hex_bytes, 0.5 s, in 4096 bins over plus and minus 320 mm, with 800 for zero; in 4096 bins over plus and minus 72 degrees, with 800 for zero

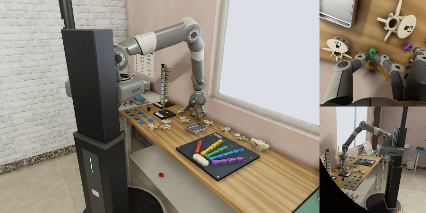R 272 607 1351, 5 99 10, -76 -2 65, 9, tips 0 -20 176, 30 114 166, 0 12 179, -30 114 166. Base. Camera 644, 0 37 93, 100 0 0

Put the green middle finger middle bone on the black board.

8EF75C725803806819FFF800800800800800800800800800800800800800800800
